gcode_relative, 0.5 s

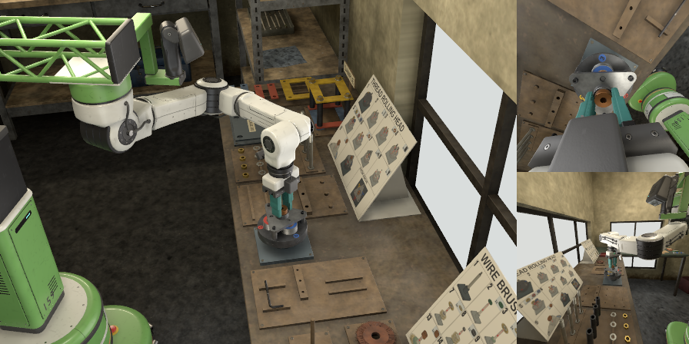R 733 90 935, 0 0 -100, -56 -83 0, 32. Base. Camera 944 -1156 1962, -17 80 -58, 98 18 -5

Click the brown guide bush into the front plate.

G91 G1 X-0.6 Y0.8 Z16.3 A0.0 B0.0 C0.0 S80.0
